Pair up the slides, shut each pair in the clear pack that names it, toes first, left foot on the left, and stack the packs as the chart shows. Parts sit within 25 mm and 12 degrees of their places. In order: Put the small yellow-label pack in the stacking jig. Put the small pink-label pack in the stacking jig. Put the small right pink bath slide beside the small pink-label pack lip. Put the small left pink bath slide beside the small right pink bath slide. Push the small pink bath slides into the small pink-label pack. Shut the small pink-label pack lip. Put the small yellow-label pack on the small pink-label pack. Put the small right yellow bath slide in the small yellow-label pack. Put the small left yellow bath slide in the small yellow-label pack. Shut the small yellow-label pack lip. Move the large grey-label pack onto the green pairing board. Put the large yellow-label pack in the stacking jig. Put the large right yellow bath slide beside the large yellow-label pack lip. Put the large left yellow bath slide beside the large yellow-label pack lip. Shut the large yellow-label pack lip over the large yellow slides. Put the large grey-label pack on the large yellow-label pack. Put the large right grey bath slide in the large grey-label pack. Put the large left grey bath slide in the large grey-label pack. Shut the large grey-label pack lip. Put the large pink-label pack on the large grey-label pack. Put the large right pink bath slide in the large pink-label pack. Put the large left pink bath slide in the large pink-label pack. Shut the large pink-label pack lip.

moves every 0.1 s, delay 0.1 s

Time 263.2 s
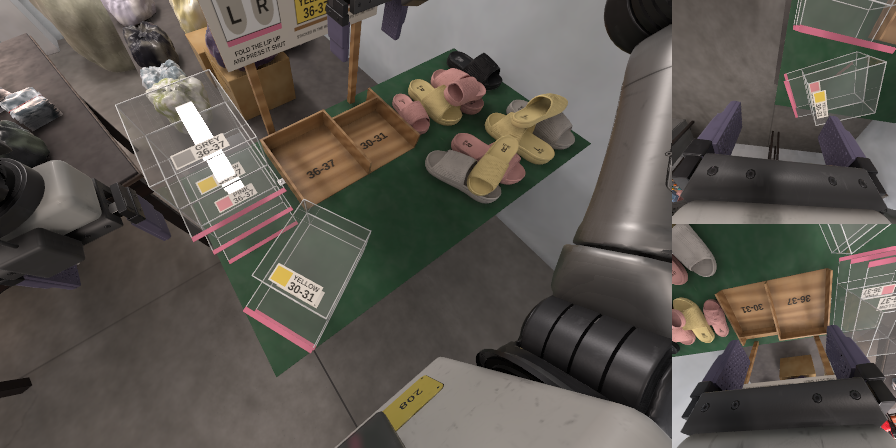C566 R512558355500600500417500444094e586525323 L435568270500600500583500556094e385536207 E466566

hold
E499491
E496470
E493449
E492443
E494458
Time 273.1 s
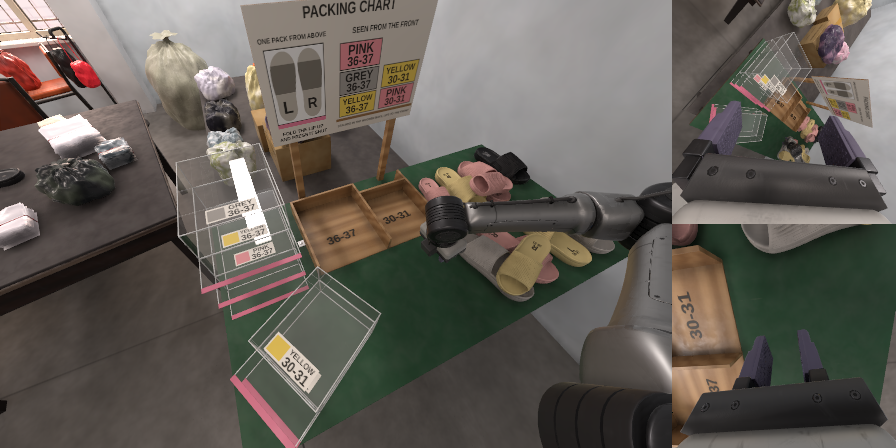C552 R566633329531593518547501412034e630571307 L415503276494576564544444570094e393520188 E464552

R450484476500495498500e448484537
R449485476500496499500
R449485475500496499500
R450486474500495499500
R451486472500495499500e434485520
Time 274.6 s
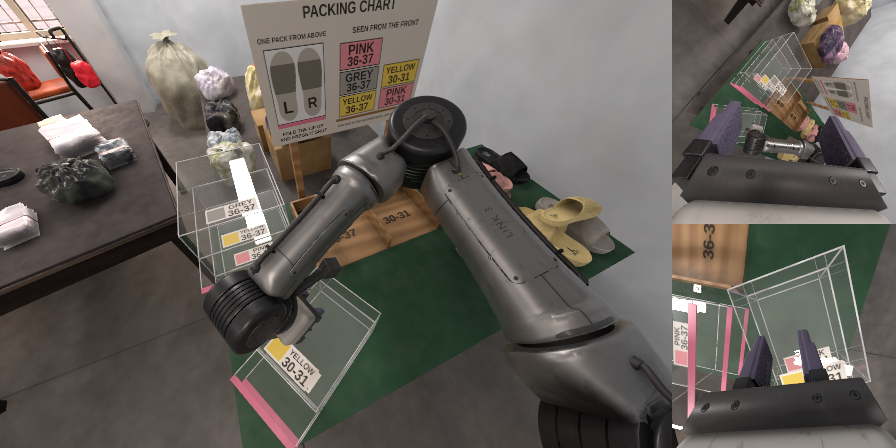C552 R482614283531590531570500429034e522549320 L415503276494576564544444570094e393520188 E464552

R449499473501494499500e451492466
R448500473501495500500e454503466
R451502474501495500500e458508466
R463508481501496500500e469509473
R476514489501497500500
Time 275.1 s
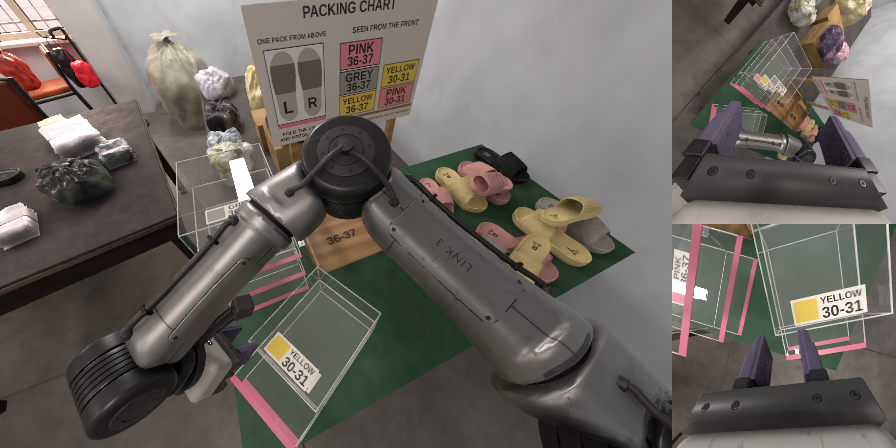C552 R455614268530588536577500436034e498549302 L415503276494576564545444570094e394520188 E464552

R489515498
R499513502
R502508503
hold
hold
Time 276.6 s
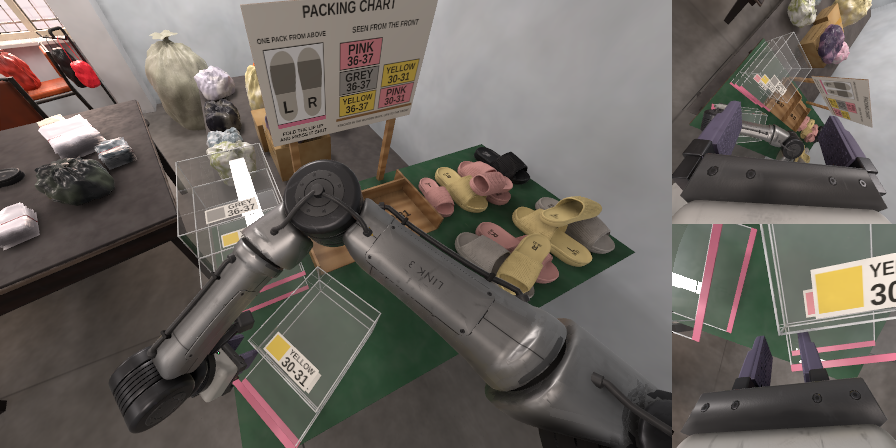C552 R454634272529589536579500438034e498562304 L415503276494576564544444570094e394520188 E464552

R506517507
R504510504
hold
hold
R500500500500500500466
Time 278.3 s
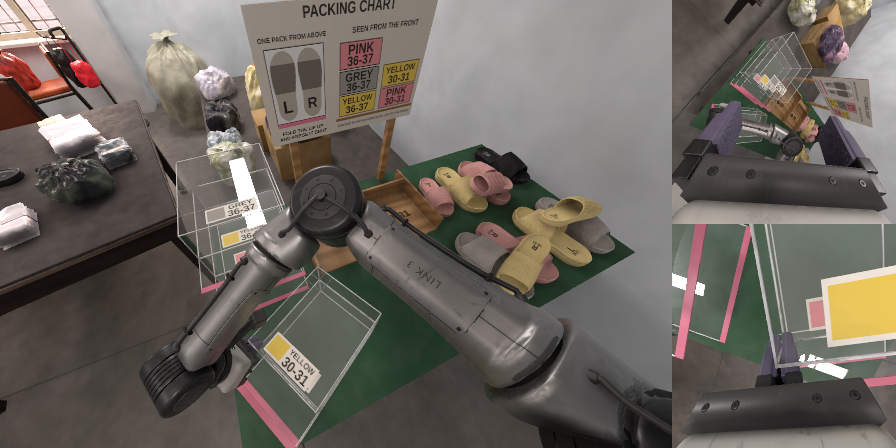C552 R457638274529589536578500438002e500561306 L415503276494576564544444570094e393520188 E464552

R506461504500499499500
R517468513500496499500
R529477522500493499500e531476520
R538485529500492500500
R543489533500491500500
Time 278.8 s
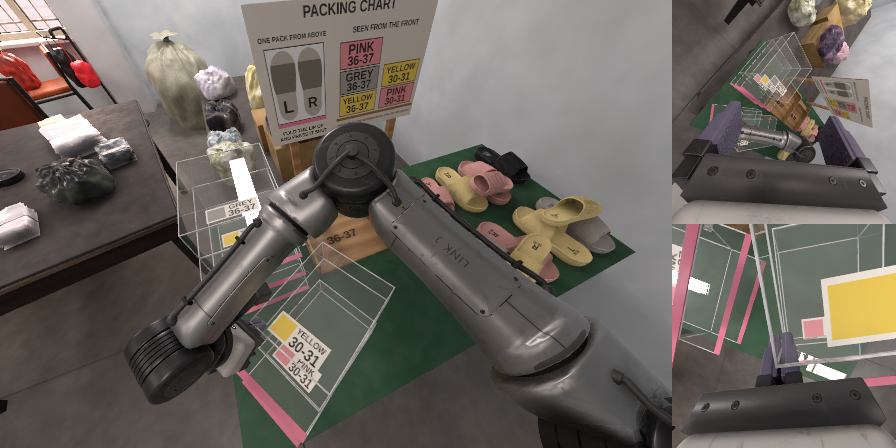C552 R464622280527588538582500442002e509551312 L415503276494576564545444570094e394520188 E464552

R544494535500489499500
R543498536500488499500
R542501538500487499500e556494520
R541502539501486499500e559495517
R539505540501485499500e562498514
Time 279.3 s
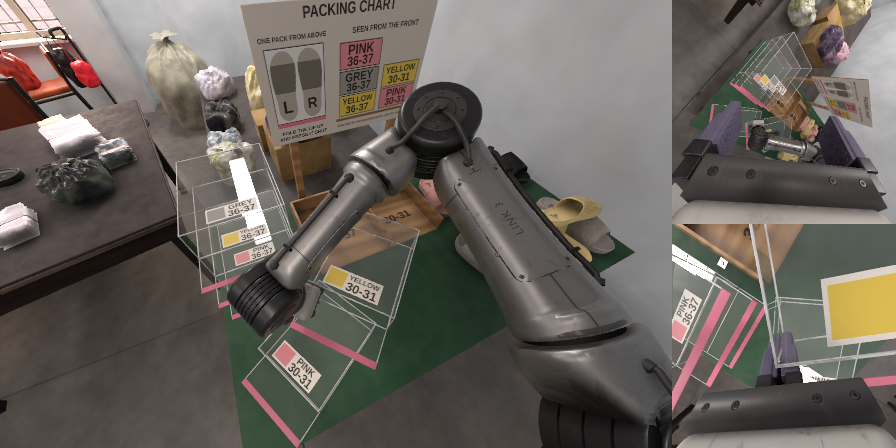C552 R487619299517589543592501462002e538546326 L415503276494576564544444570094e393520188 E464552

R536507541500483500500
R532510544500480500500
R525514546501477500500
R509520546501474500500e549524502
R494526544501472499500e529526502
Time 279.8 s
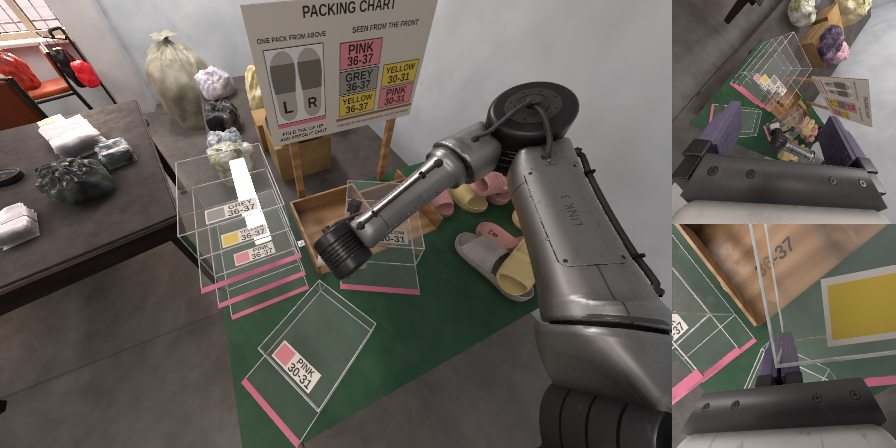C552 R506625325498589547600501502002e578552331 L415503276494576565544444570094e393520188 E464552

R480530534501475500500
R471531523501481500500
R474524513501487500500
R482515506500493500500e488512503
R491508502500497500500
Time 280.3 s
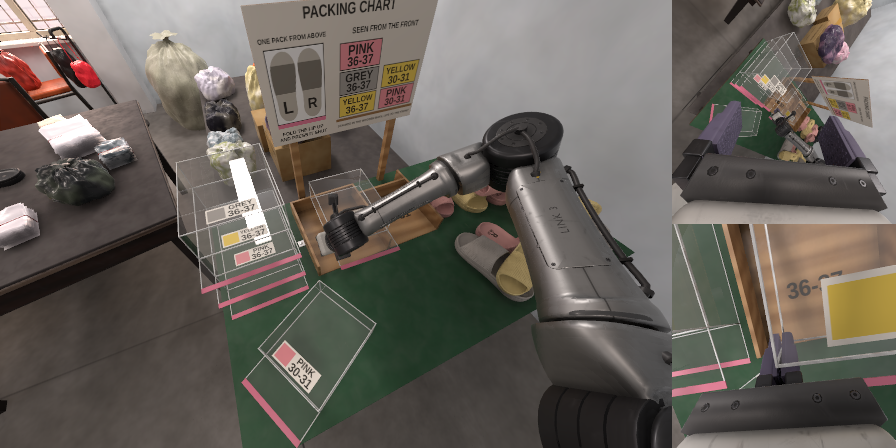C552 R496640339482588543592500538002e575561332 L415503276494576564545444570094e394520188 E464552

hold
hold
hold
hold
R499511504
R498522507
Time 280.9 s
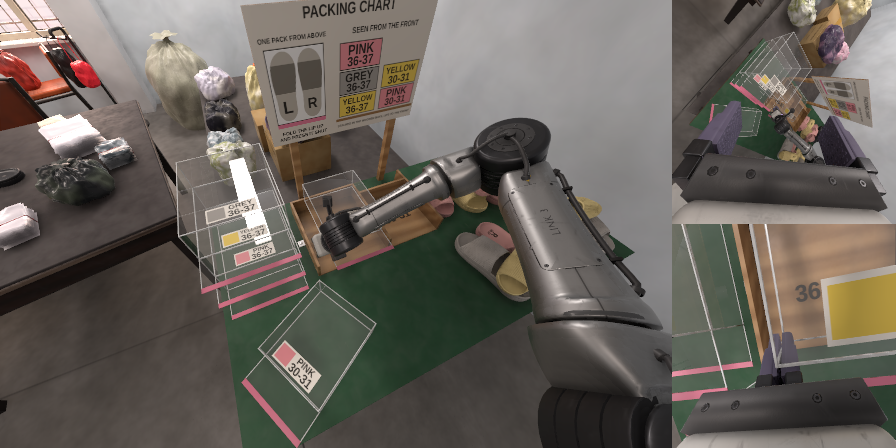C552 R494641340481588543592500540002e573563333 L415503276494576564544444570094e393520188 E464552

R497525506
R498523503
R500522502
R500520501
R500517501
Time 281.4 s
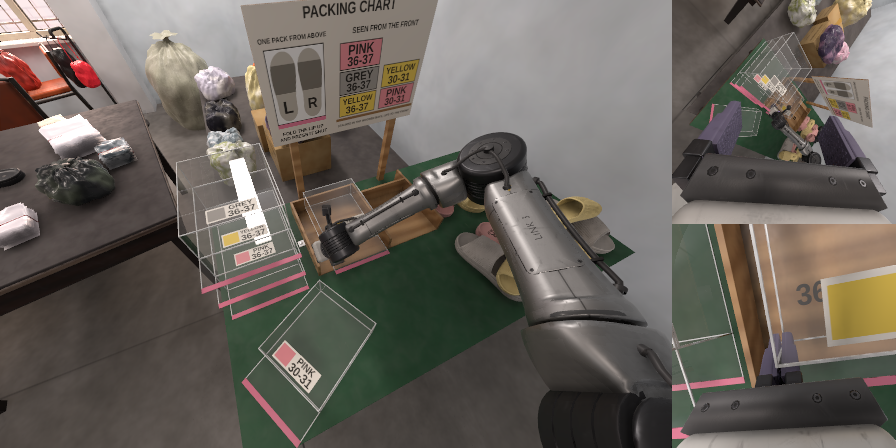C552 R493654342482588543592500540002e571570333 L415503276494576564544444570094e393520188 E464552

R500514500501499501522
R500507500
R500502500500500500500
hold
hold
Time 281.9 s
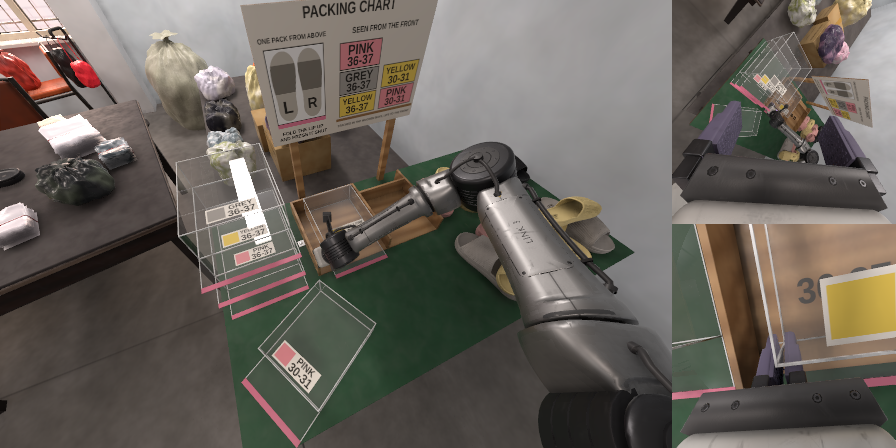C552 R493660342481588543592500540011e569573333 L415503276494576564544444570094e393520188 E464552

hold
hold
hold
R503486494
R506473487
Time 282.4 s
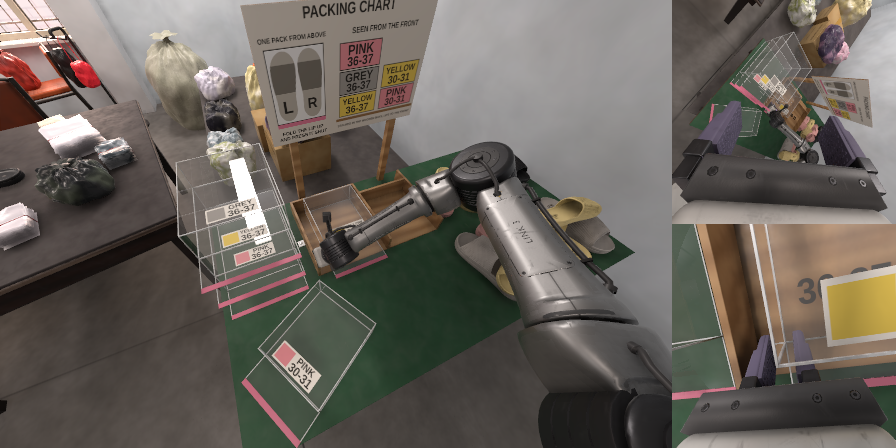C552 R494657341481588543592500540024e570572333 L415503276494576564545444570094e393520188 E464552

R507468483500501500500
R507469481500502499508e508480499
R503471471499506499500e499482500
R500472461499511500510e488487500
R498473452500515500500e474488500
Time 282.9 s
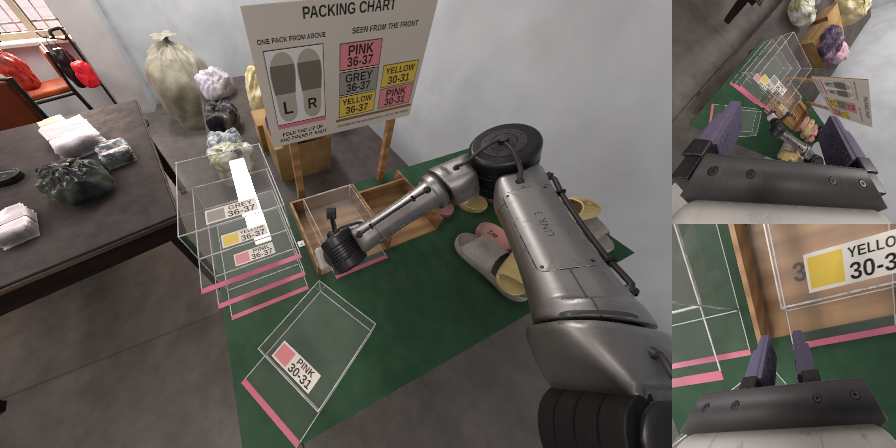C552 R496640327485588544595501532026e572563333 L415503276494576565544444570094e393520188 E464552

R498474447500518499500
R495476445500521499500
R491479445500523500500
R482485447500525500500
R472491451500526499500
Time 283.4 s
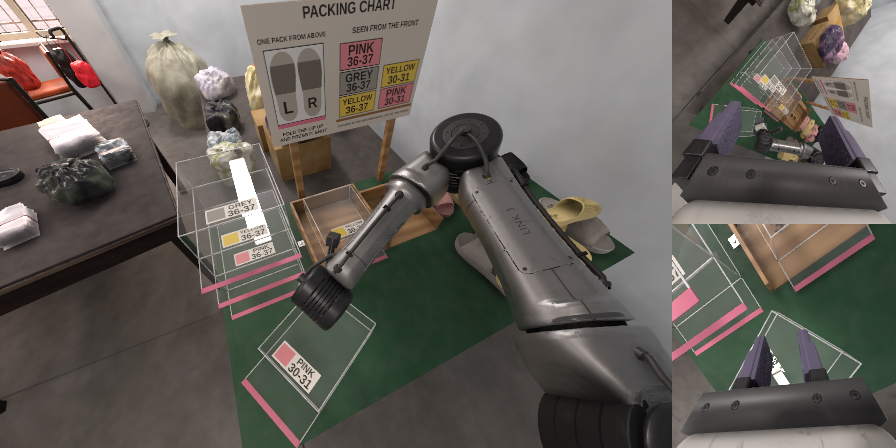C552 R493629301501588547600501497034e553560332 L415503276494576564544444570094e393520188 E464552

R461497456499524499500e429506478
R455501461499522500500e431495470
R452505465500519500500e437496466
R451507467500517500500
R451508467500516500500
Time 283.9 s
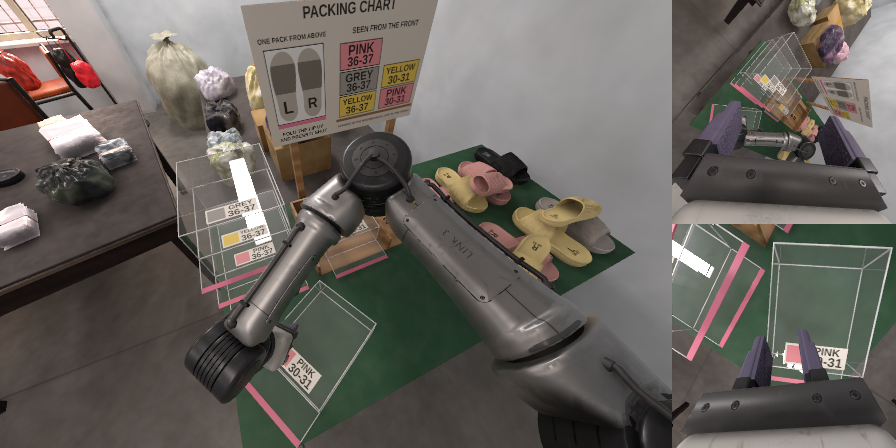C552 R468628277522588542589500454034e510561315 L415503276494576564544444570094e394520188 E464552

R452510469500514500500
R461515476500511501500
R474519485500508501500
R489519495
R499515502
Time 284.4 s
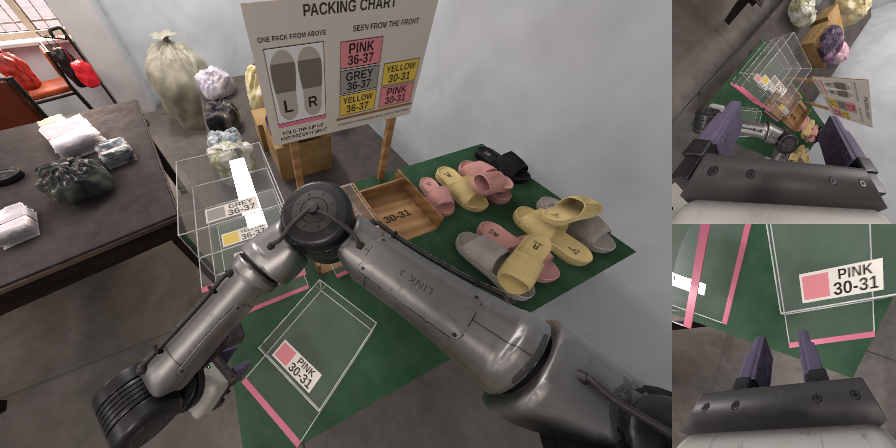C552 R450636266530588537578500438034e495571301 L415503276494576564545444570094e394520188 E464552

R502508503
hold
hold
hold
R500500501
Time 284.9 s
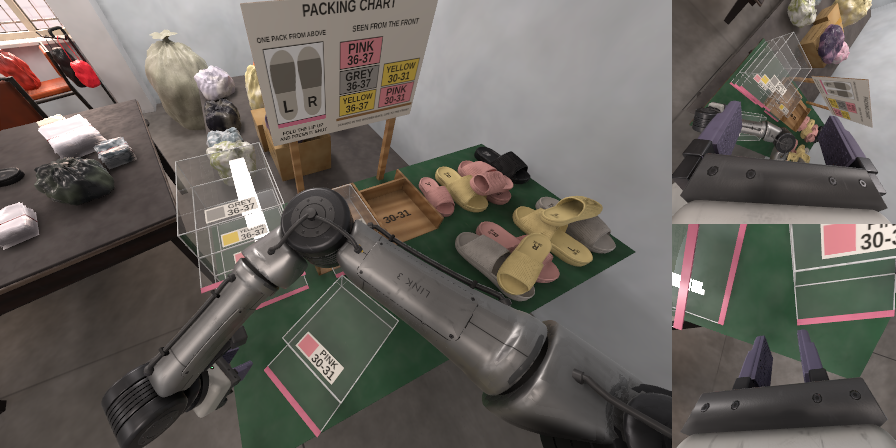C552 R451638267529588537579500438034e495572302 L415503276494576564545444570094e394520188 E464552

R503499502500501500500
R509494505500502500500
R517491510500503500500e513491514
R524492515499504500500e519490519 Le499498499
R524499515499504500500
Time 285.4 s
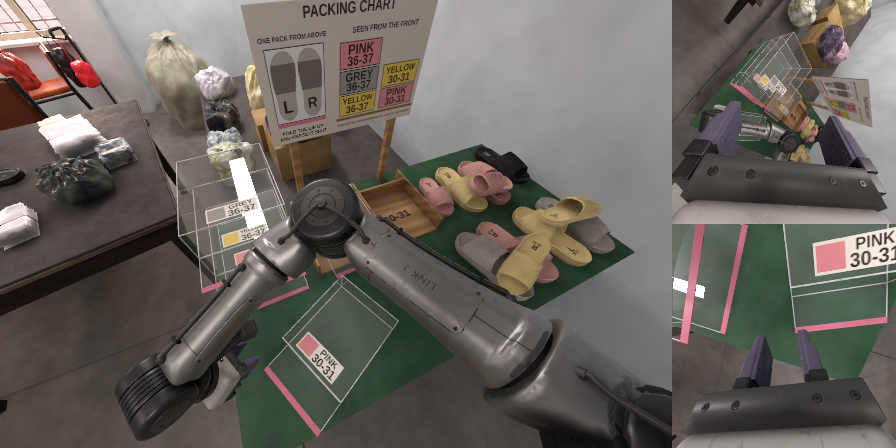C552 R458636271530589535576500435034e500570307 L415504276494576565544444570094e393520188 E464552

R516508510
R506511504
R501507501
hold
hold
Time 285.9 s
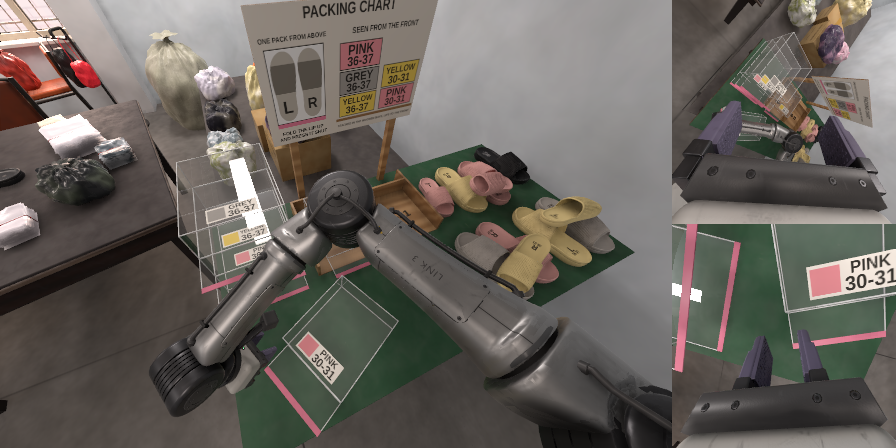C552 R462639274531589534575500433034e504571311 L415503276494576564544444570094e393520188 E464552

R500500500
R501503499
R505511500501500500500
R509519502
R509524504
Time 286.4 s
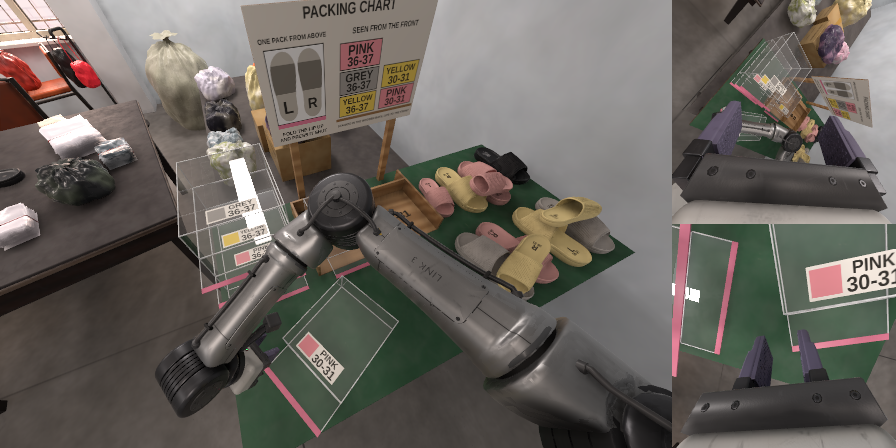C552 R464644274531588535575500433034e504574311 L415503276494576564545444570094e393520188 E464552

R508524506
R506521507
R506519507
R506517507
R506516507
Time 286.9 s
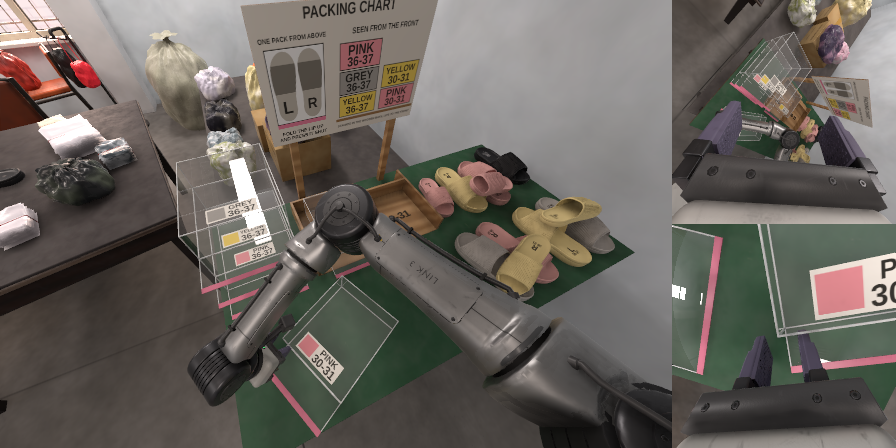C552 R468655278531588535575500433034e507581313 L415503276494576564544444570094e393520188 E464552

R506517506
R505514505
R503507503
hold
hold
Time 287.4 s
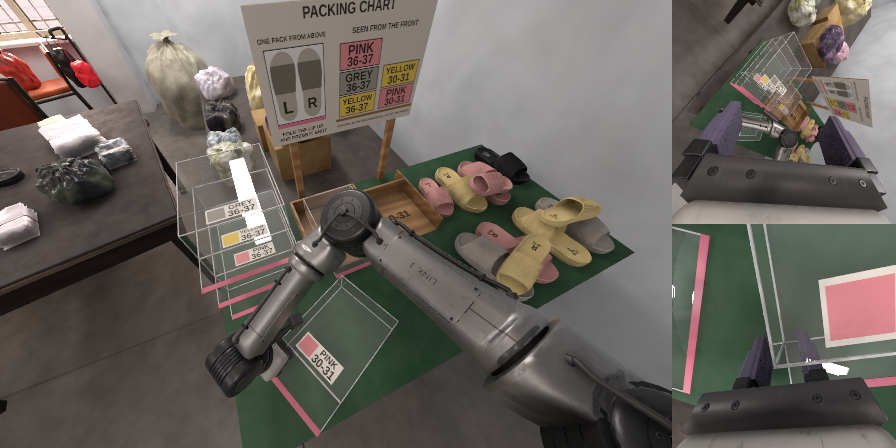C552 R470661280531588535575500433034e509584313 L415503276494576564544444570094e393520188 E464552

R499500500500500500466
hold
R500500500
hold
hold
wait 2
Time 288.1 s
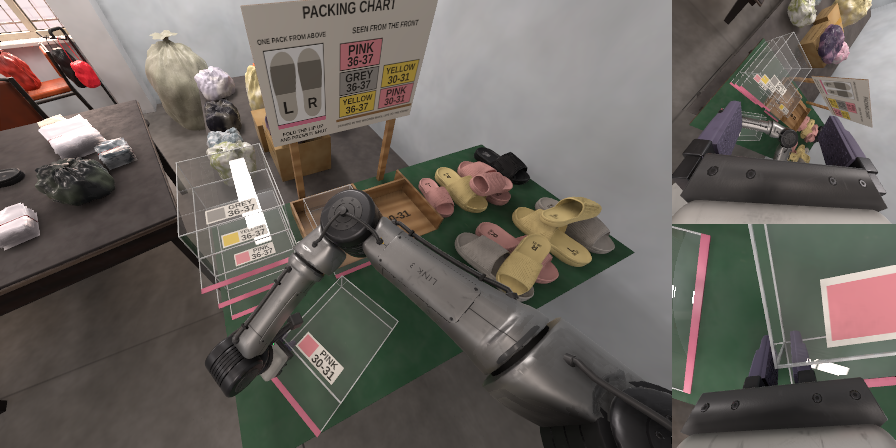C552 R469661280531588535575500433014e509584313 L415503276494576564544444570094e393520188 E464552

hold
hold
hold
R500486500e499488501
R500472500
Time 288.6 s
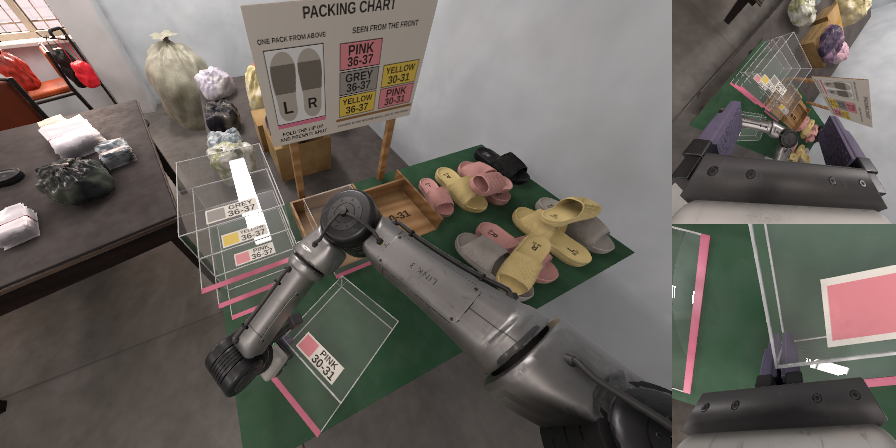C552 R470659280531588535575500433002e509582314 L415503276494576564544444570094e393520188 E464552

R501461501500499499500
R505457502
R514455504500496499500
R525456507500493500500
R534459510500492500500e531466516
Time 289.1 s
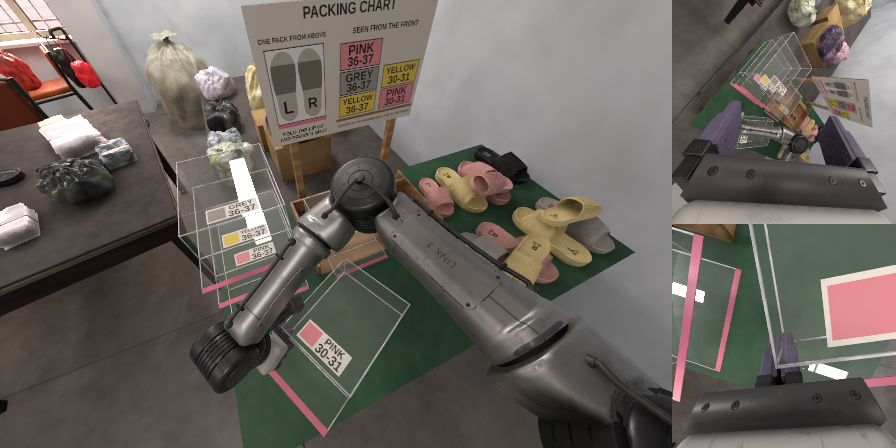C552 R475636282528588537579501438002e516566319 L415503276494576564545444570094e393520188 E464552

R539462512500490499500
R543467513500488499500
R546474515500487499500
R541481526500484499500
R532486537500480499500
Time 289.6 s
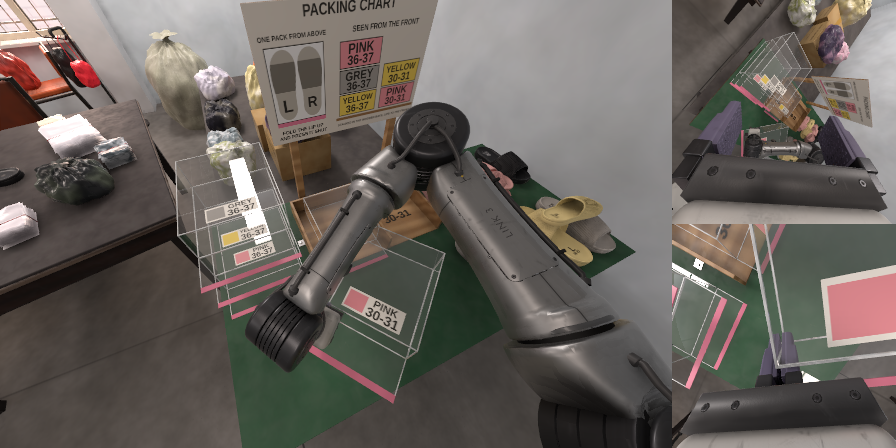C552 R498619291518589543591501459002e541552328 L415503276494576564545444570094e394520188 E464552

R525491547501479499500e567491510
R522496551501480499500e570495506
R525500550501481500500e573502500
R530504548501482500500e574508494
R535507543500484500500
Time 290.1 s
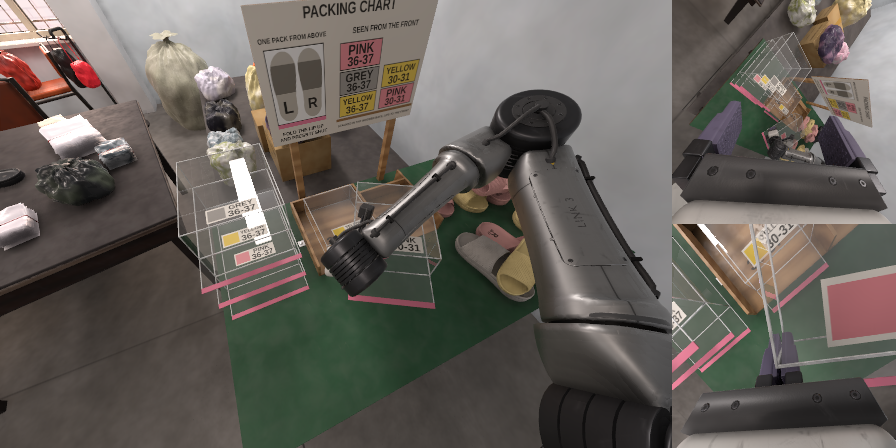C552 R512617317501588547600500496002e581552330 L415503276494576565544444570094e393520188 E464552

R539509539500485500500
R543512533501485500500
R545516527501485500500
R544522524501486500500
R541528523501488500500
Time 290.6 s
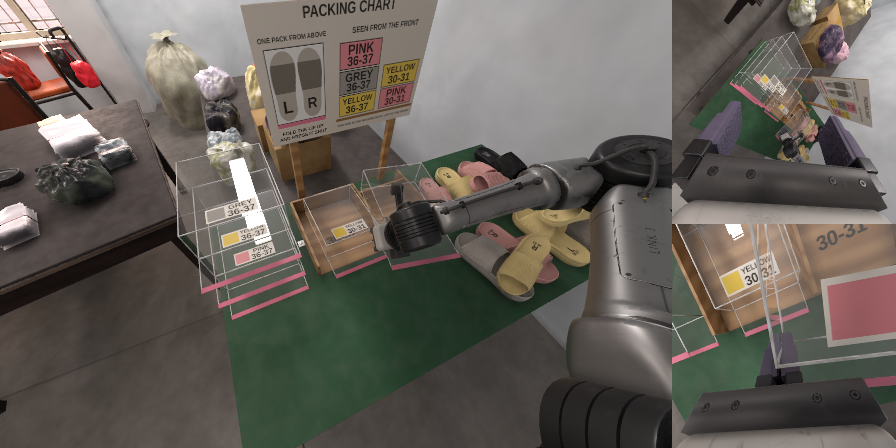C552 R535625334488588545597501525002e620564316 L415503276494576564544444570094e393520188 E464552

R535533523500490499500e537526471 Le500500501
R529534521500491499500
R520527516501493500500
R512516510501496500500
R506507505
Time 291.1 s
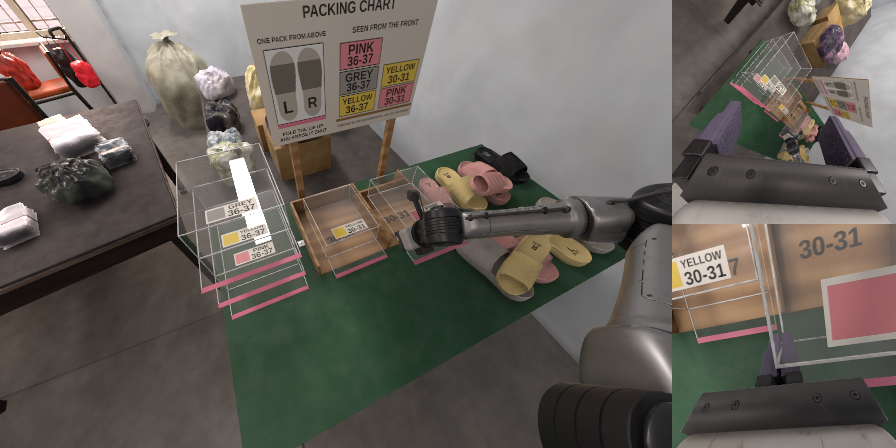C552 R549640344481588543592500540002e632573305 L415503276494576564544444570094e393520188 E464552

hold
hold
hold
R498511503500499500500
R496522506
R497525506
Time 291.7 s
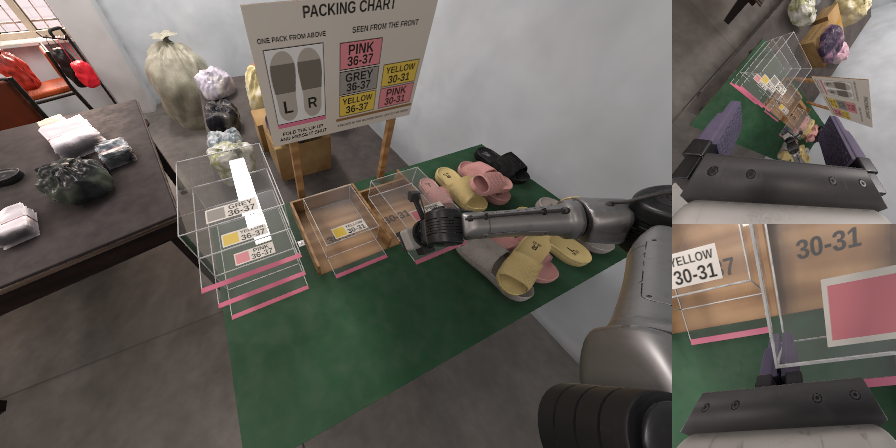C552 R549644345481588543591500541002e630573307 L415503276494576564544444570094e393520188 E464552

R498523503
R500523501
R500521501
R500517501
R500513500500500500522
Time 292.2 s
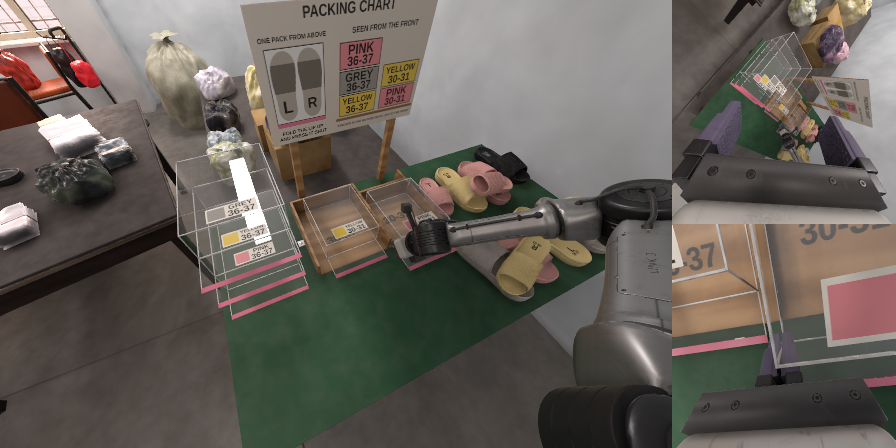C552 R548657346481588543591500541002e625575311 L415503276494576564544444570094e393520188 E464552

R500507500
hold
hold
hold
hold
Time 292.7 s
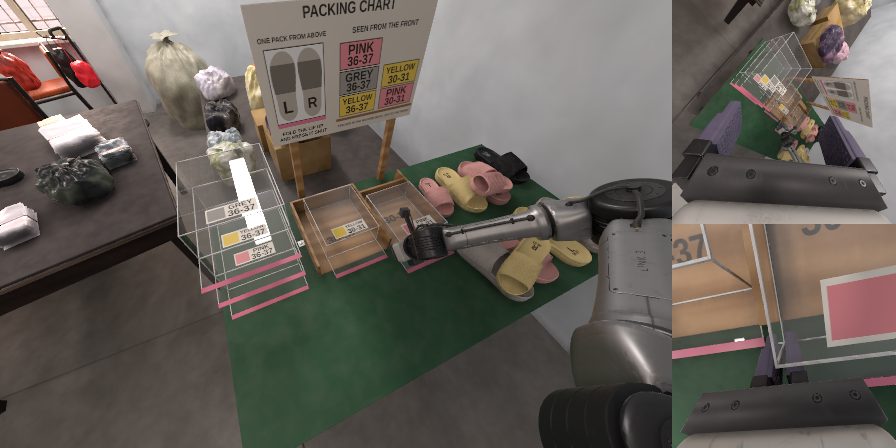C552 R548659346481588543591500541018e625576312 L415503276494576564545444570094e393520188 E464552

hold
hold
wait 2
R502490495
R504480491
R506477489
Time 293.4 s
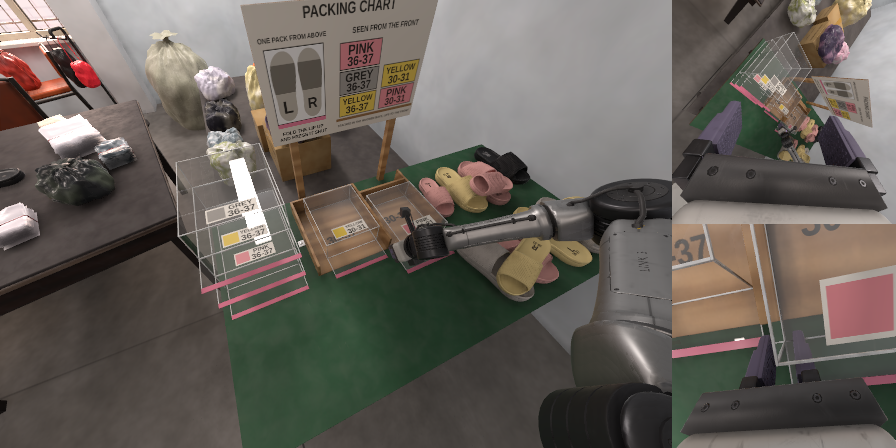C552 R548656345481588543591500540024e628575309 L415503276494576564545444570094e394520188 E464552

R505478489
R504477489
R504479490501501500500
R503487493
R501496498500500500500
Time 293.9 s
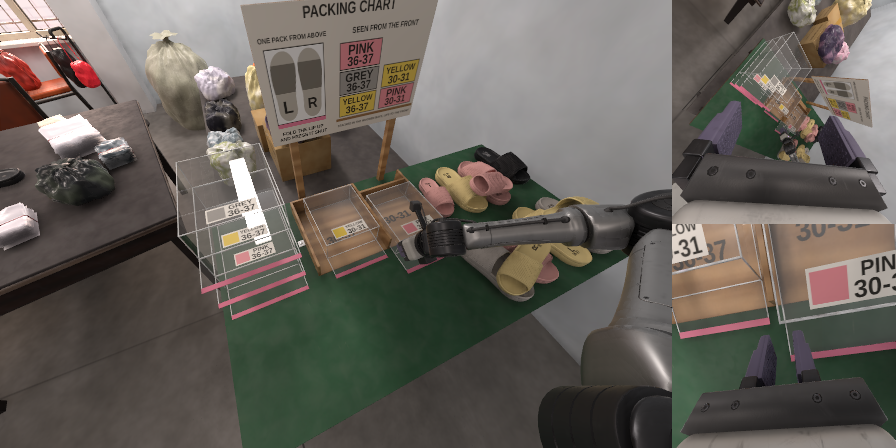C552 R551644339481588544592500540024e634574303 L415503276494576564544444570094e393520188 E464552

hold
hold
R501500499
R503500499 B500500501
R505500499500501500500 B500500504
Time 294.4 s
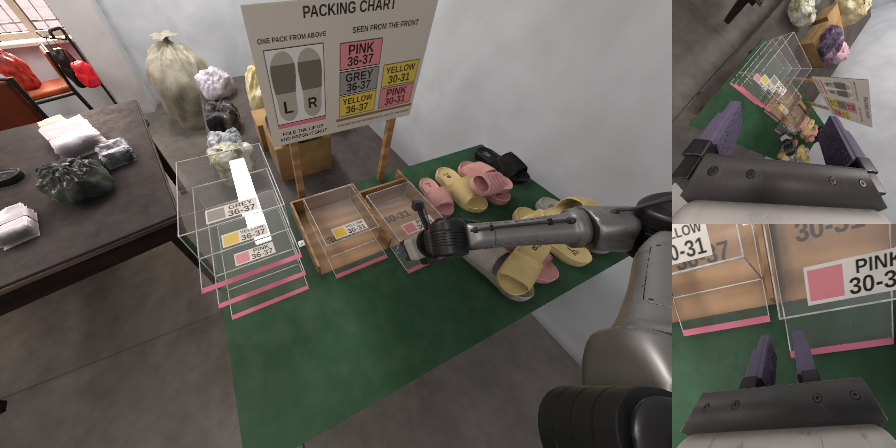C552 R551644339481588543592500540024e635574303 L415503276494576564544444570094e393520188 E464552

R508500499500502501500 B500500508
R511500498500503500500 B500500512
R514500496500503500500 B500500514
R516500496500503500500 B500500516
R519500495500504500500 B500500519
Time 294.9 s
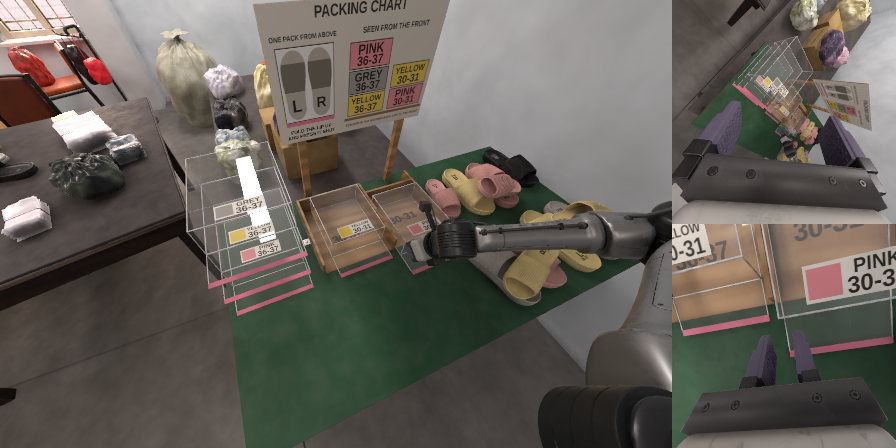C552 R557644338483588544593500536024e639575297 L415503276494576564544444570094e394520187 E464552

R520500495500504500500 B500500521
R521500494500504500500 B500500521
R521500494500504500500 B500500521
R521500493500504500500 B500500522
R521500493500505500500 B500500522
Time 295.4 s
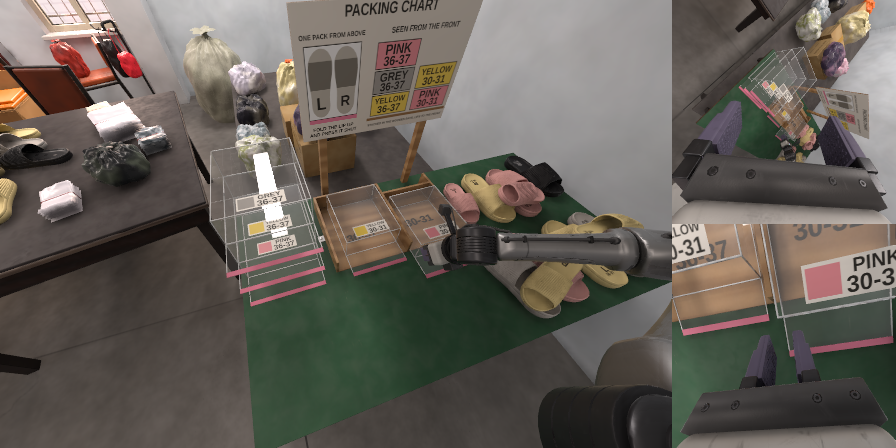C552 R568644335486588545596500529024e646575286 L415503276494576565544444570094e393520187 E464552

R519500493500505500500 B500500521
R518500494500504500500 B500500519
R516500494500503500500e509503480 B500500517
R514500494500503500500 B500500515
R511500495 B500500512
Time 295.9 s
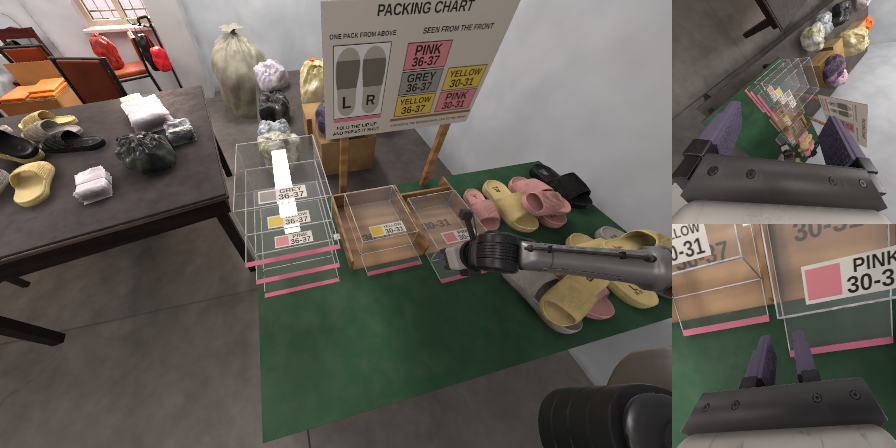C552 R578644331489588546598500522024e652575276 L415503276494576565545444570094e393520188 E464552

R508500497500502500500 B500500509
R506500498 B500500506
hold
hold
hold
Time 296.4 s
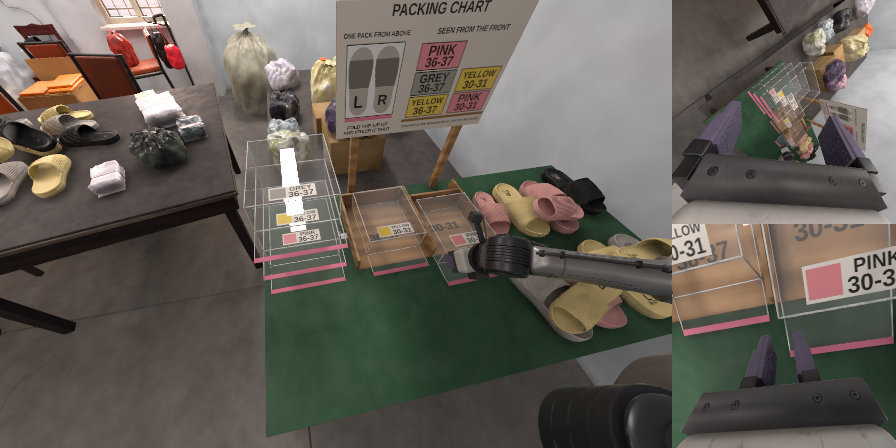C552 R582644330491588547598500519024e654575271 L415503276494576564545444570094e393520188 E464552

R502495506503501501516
R506489514507503503540
R511479526513506506540
R516470536518508509540e506508479
R520464540521507510540e505514476
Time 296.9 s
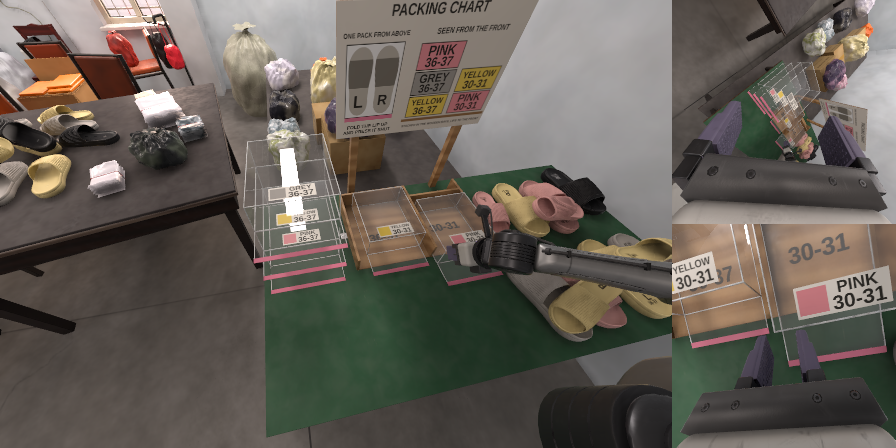C552 R584639336489582556599503515035e655576268 L415503276494576564545444570094e393520188 E464552

R524461539522506509540e505513476
R528459536522505508540e504514476
R531459534521504508532e503514478
R534461531519502507500e502512481
R538463528518500505500e501509484
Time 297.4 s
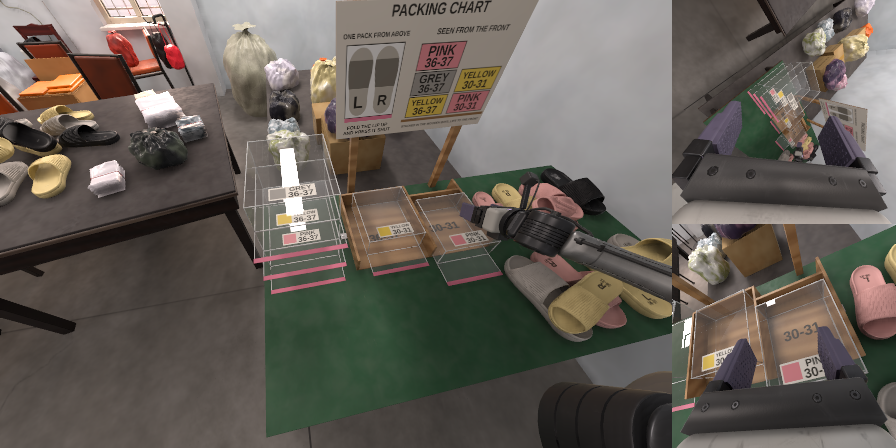C552 R600616358484548586598517508085e657584254 L415503276494576564544444570094e393520188 E464552

R543468524516499503500e502502485
R547473521513498502500e502493490
R550480517510497500500
R553487514507497499500
R555495511503498499500
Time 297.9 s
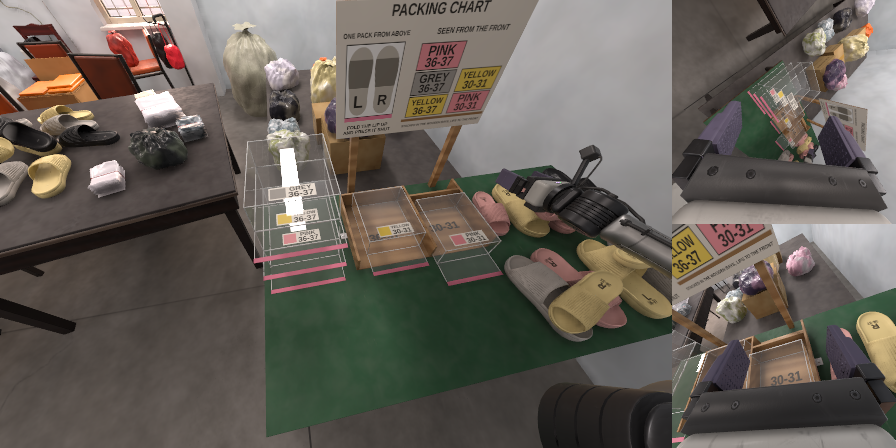C552 R622602369480527594597519515094e658580249 L415503276494576564545444570094e393520188 E464552

R556501508500498499500
R556506504498499499500
R555510501496499499500
R555515498494500499500
R555518495493501500500
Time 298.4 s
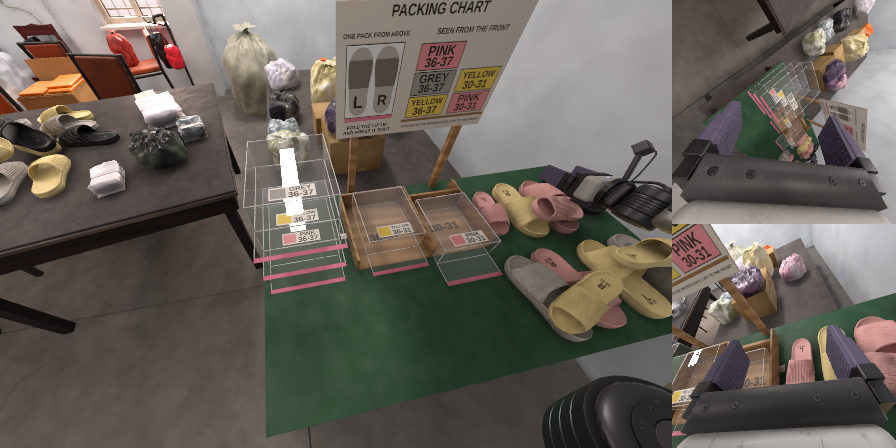C552 R656604373477529593597517519094e657558256 L415503276494576564544444570094e393520188 E464552

R554520492491502500500
R553521489490502501500
R548523490491502501500
R540525493492502501500
R522528503494502500500
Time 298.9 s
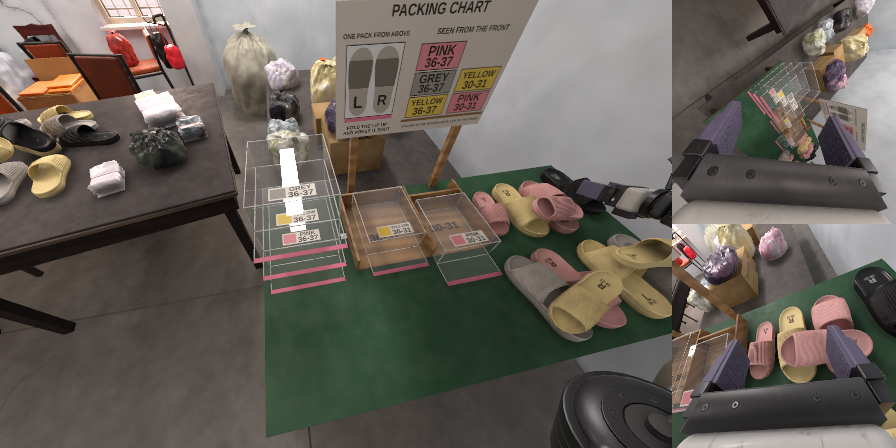C552 R684615368478543588597521514094e654558268 L415503276494576564544444570094e393520188 E464552

R506528512497502500500
R497522513499501500500
R496514509
R499507505
hold
